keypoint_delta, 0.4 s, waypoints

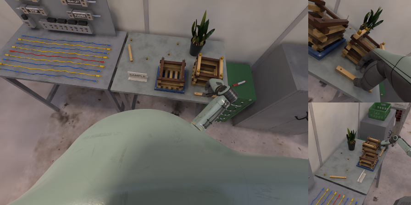R 358 818 478, 1 100 8, 16 -9 98, 28, tips 20 33 148, 31 80 150, 8 80 150, -14 48 80. Base. Camera 878, 0 90 44, 100 0 0

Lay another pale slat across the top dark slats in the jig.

R501539500501500500501500500t500500500m499500499r500500500 B500500500
